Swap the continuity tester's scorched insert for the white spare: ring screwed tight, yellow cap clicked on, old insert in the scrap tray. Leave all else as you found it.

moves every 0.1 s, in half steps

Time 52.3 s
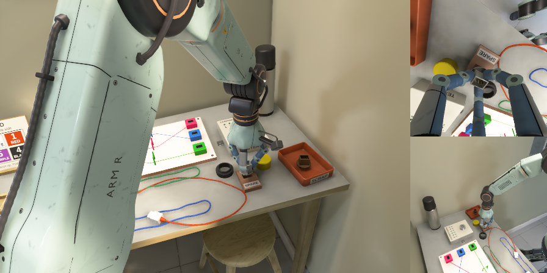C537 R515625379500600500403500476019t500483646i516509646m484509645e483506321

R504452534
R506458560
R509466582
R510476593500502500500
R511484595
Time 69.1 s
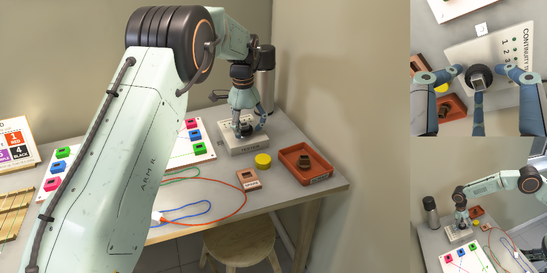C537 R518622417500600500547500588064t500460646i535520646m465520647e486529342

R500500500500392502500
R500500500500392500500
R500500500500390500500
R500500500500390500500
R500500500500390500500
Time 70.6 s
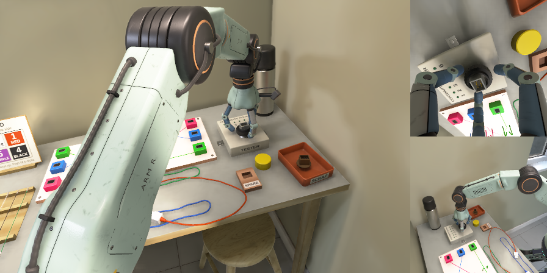C537 R518622417500600500439500421058t500463646i533519646m468518647e486530343

Rt500504500i496498500m505498500
Rt500504500i496498500m505498500
Rt500504500i496498500m504498500
Rt500504500i496498500m500499500
R500500500500508500500t500499500i496498500
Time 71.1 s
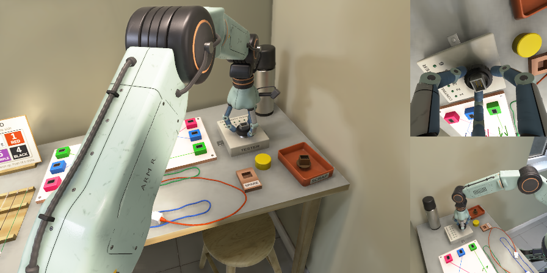C537 R518622417500600500441500419049t500467647i528516646m472517647e486530342

R500500500500546500500t500506498i493496498m508495497
R500500500500586500500t500519493i478487490m525485489
R500500500500606500500t500531486i465480478m538478477
R500500500500610500500t500533483i461478473m540476472
R500500500500610500500
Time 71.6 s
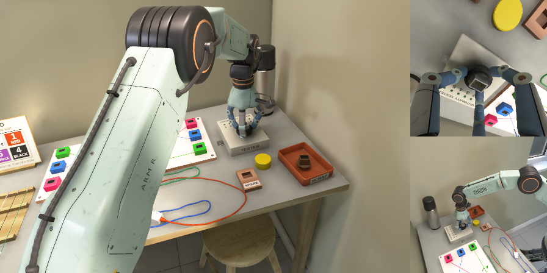C537 R518622417500600500402500481044t500470646i526514646m475517646e486529342

R500500500500610500500i461480474m538474473
R500500500498610500500m537474473
R500500500498612500500
R500500502500610498500
R500498500500608498500
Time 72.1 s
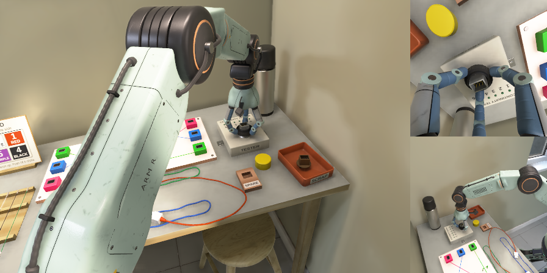C537 R518622417500600500435500576044t500470645i526515646m475517646e486530342

R502500500500610500500
R502500500500610500500
R502498500498608500500m537473473
R502500500498610500500
R502500500500610500500
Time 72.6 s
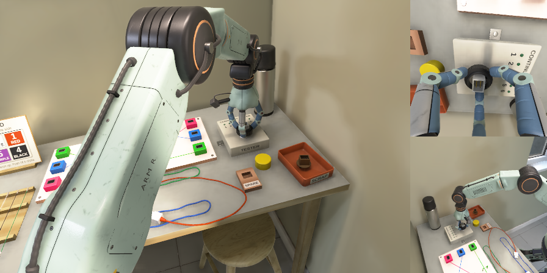C537 R518623417500600500531500595044t500470645i526515646m474517646e486530343

R502498500500612500500
R502500500498610500500
R502500500498608500500
R502498498500608498500
R502500498500610498500
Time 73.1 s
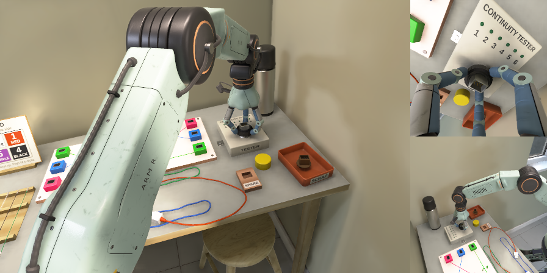C537 R518623417500600500598500520044t500470646i526515646m474516646e486530343

R500500498500610500500
R500498498500610500500
R500500498500610500500
R500500498500610500500i461480474m537473473
R500498498500610500500
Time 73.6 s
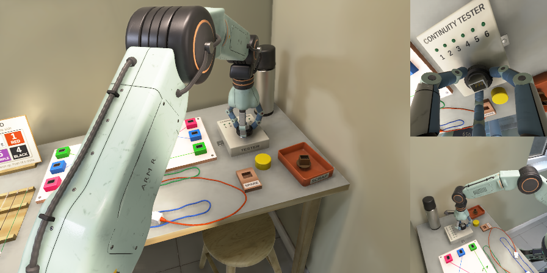C537 R518623417500600500567500425044t500470646i525515646m474516646e486530342

R500500498498610500500
R500500498500610500500
R498498500500602500500t500525489i470483482m530479482
R498498500500564500500t500509497i489494496m511492496
R498500500500522500500t500499500i501500500m500501500
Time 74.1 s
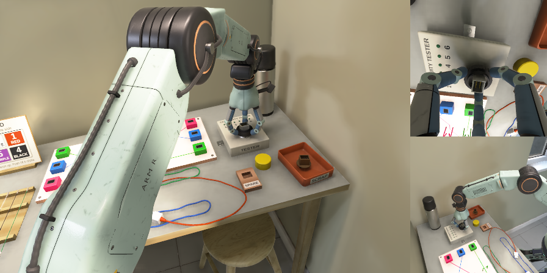C537 R518623417500600500484500401045t500469646i525515646m473516646e487530342

Rt500497500i503502500m498502500
R498500500500500500500t500495500i504502500m496502500
R500500500t500493500i507504500m494503500
Ri507504500m495502500
Rt500497500i504502500m497501500
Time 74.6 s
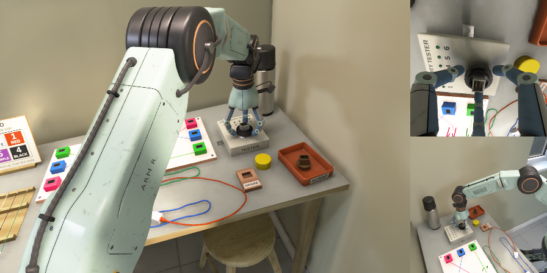C537 R518623417500600500482500402058t500463646i531518646m468519647e486530342

R500500500500492500500t500498501i503501500m498501500
R500500500500454500500
R500500500500414500500
R500500500500394500500
R500500500500390500500
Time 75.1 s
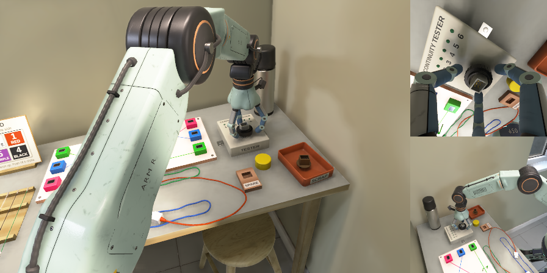C537 R518623417500600500536500407064t500460647i535520646m466520646e486530343

R500500500500390502500
R500500500500390502500
R500500500502390500500
R500500500502392500500
R500500500500390500500
